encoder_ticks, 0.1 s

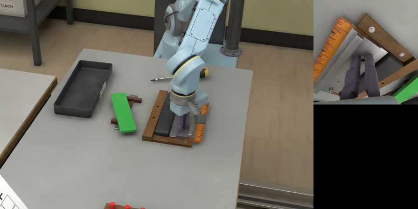R joints -28 46 -35 75 4 79 98, 658 101 32, 0 -1 -100, 79 -62 0, 9. Torso joints 412. Camera 1795 258 903, -80 -16 -57, -21 98 3
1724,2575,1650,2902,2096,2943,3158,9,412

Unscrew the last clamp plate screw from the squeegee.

1769,2557,1742,2900,2033,2920,2893,8,412
